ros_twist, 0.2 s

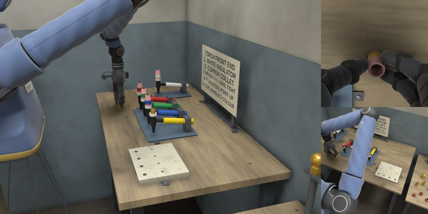R 538 204 42, 0 0 -100, 0 100 0, 17, tips 0 -21 176, 15 19 178, -15 19 178. Base. Camera 361 -1304 611, 23 90 -37, 97 -26 -2

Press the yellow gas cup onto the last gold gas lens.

twist: {linear: {x: 0.000, y: -0.003, z: 0.023}, angular: {x: 0.00, y: 0.00, z: 0.00}}
gripper: {position: 0.002}
thumb: {thumb_x: 0.000, thumb_y: 0.000, thumb_z: 0.000}
index: {index_x: 0.000, index_y: -0.007, index_z: -0.001}
middle: {middle_x: 0.000, middle_y: -0.005, middle_z: -0.006}
cmd_vel: {linear: {x: 0.000, y: 0.000}, angular: {z: 0.00}}
